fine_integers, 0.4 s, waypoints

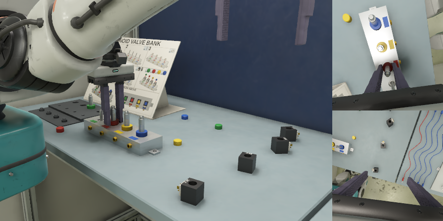R 360 -420 309, 0 0 -100, 0 -100 0, 128. L 452 48 39, 0 0 -100, -97 26 0, 31. Base. Camera -188 -635 339, 77 58 -28, 60 -80 1
36002,-41986,30857,-31403,22,15,12800,45165,4799,3933,-19160,24870,-33,3089,0,0,0

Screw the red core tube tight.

35988,-41979,30861,-31404,19,17,12800,45163,4796,3933,-6506,30685,16,0,-1,-2,-4
